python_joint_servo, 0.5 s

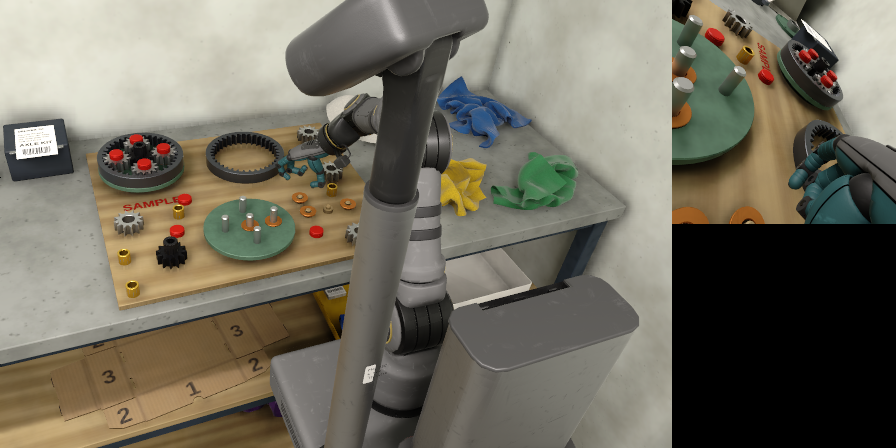R joints 3 16 -10 104 48 51 -88, 504 18 56, 0 2 -100, 66 75 2, 28, tips 13 11 90, 13 68 91, 5 36 62. Torso joints 447. Base. Camera -464 419 814, 69 -35 -63, -38 -92 10
arm.servo_j([0.045, 0.271, -0.168, 1.808, 0.836, 0.897, -1.534])
arm.gripper.move(0.028)
arm.move_thumb(0.013, 0.011, 0.090)
arm.move_index(0.013, 0.068, 0.091)
arm.move_middle(0.005, 0.036, 0.062)
torso.move(0.447)
base.move(0.000, 0.000, 0.000)

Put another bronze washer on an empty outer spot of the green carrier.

arm.servo_j([0.047, 0.284, -0.164, 1.817, 0.845, 0.874, -1.556])
arm.move_index(0.013, 0.067, 0.091)
arm.move_middle(0.005, 0.036, 0.063)
